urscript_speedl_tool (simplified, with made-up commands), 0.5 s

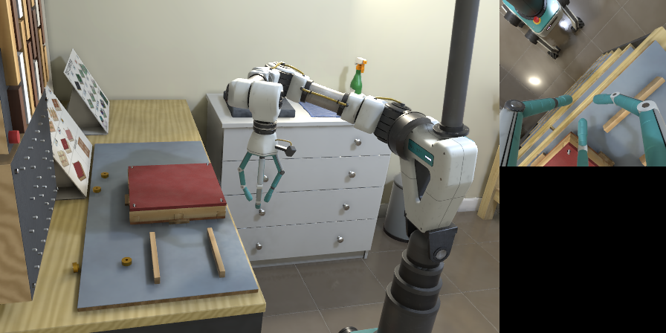R 69 646 1155, 0 100 0, -89 0 -46, 38, tips 0 -25 200, 22 13 200, -22 13 200. Base. Camera 784, 3 43 90, 100 -7 0

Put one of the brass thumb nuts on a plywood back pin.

speedl(in_tool([0.002, 0.001, 0.000, 0.00, 0.00, 0.00]), a=5)
rq_move(199)
set_thumb([0.000, 0.000, 0.000])
set_index([0.000, 0.000, 0.000])
set_middle([0.000, 0.000, 0.000])
set_base([0.259, 0.078, -0.003])
